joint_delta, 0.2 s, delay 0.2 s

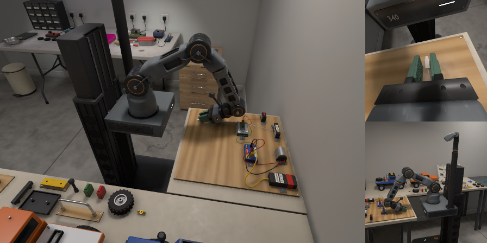R joints -4 53 98 5 91 3, 357 40 25, -89 2 -46, 3 100 0, 20. Torso joints 473. Base. Camera 428 -839 707, -15 76 -63, 98 19 -1

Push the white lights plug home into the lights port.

R500508495500496500480 B500500500
